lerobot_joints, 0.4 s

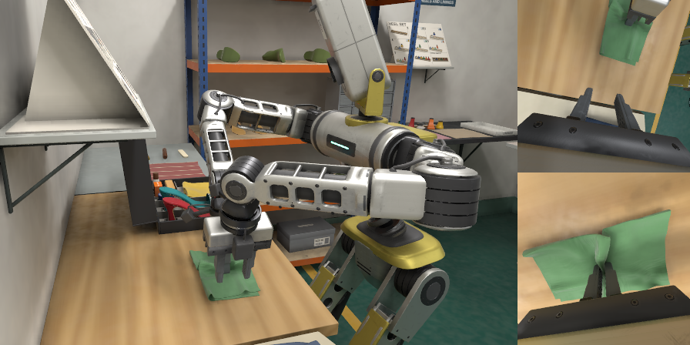R joints 103 13 -119 98 -80 63 87, 403 -18 15, 1 0 -100, -12 -99 0, 8. L joints 102 50 -102 97 -69 76 -52, 460 184 122, -3 -29 -96, -99 11 0, 41. Torso joints 340. Base. Camera 710 824 531, -40 -87 -30, -91 41 2
{"right_j1.pos": 102.9, "right_j2.pos": 12.6, "right_j3.pos": -118.6, "right_j4.pos": 98.5, "right_j5.pos": -80.4, "right_j6.pos": 62.9, "right_j7.pos": 87.1, "right_grip.pos": 7, "left_j1.pos": 102.4, "left_j2.pos": 50.0, "left_j3.pos": -101.7, "left_j4.pos": 97.1, "left_j5.pos": -69.1, "left_j6.pos": 76.1, "left_j7.pos": -52.1, "left_grip.pos": 37, "t1.pos": 340.4, "forward.pos": 0.0, "left.pos": 0.0, "turn_left.pos": 0.0}

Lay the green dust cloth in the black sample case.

{"right_j1.pos": 102.8, "right_j2.pos": 12.6, "right_j3.pos": -118.6, "right_j4.pos": 98.7, "right_j5.pos": -80.3, "right_j6.pos": 62.9, "right_j7.pos": 87.3, "right_grip.pos": 4, "left_j1.pos": 102.5, "left_j2.pos": 50.0, "left_j3.pos": -101.7, "left_j4.pos": 97.1, "left_j5.pos": -69.1, "left_j6.pos": 76.1, "left_j7.pos": -52.1, "left_grip.pos": 37, "t1.pos": 340.2, "forward.pos": 0.1, "left.pos": 0.0, "turn_left.pos": 0.0}
